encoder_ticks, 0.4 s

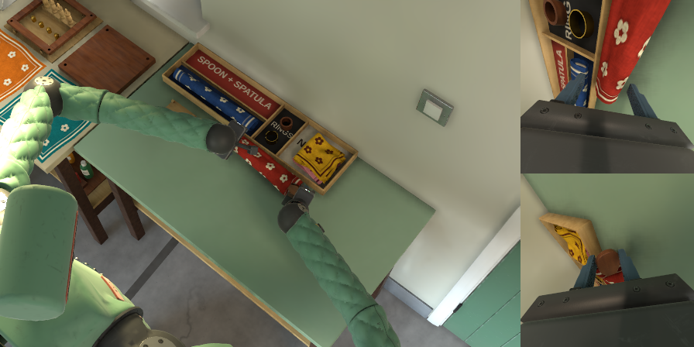R joints 60 46 -91 111 22 -47 -9, 766 -107 39, 63 32 -71, -74 0 -67, 39. L joints 56 40 -79 108 30 -84 161, 780 157 54, 49 16 -86, -87 0 -50, 77. Torso joints 735. Base. Camera 16 -562 1809, 36 30 -88, 64 -77 0
2727,2575,1016,3310,2294,1508,1942,39,2683,2506,1148,3274,2393,1093,3879,77,735,0,0,2048

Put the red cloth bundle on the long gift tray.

2726,2575,1016,3310,2293,1508,1942,0,2662,2499,1169,3267,2374,1092,3869,77,736,0,0,2048
